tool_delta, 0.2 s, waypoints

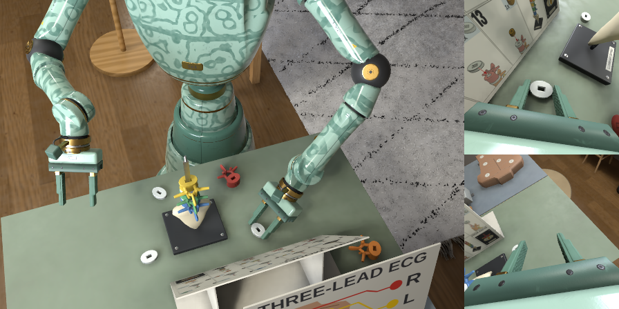R -360 1002 627, -3 77 -64, -100 0 4, 61. L 73 1202 664, -56 72 -42, -60 0 80, 45. Base. Camera 1218, 0 80 60, 100 0 0

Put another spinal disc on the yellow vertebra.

R500500500 L510499490500500500490 B500500500
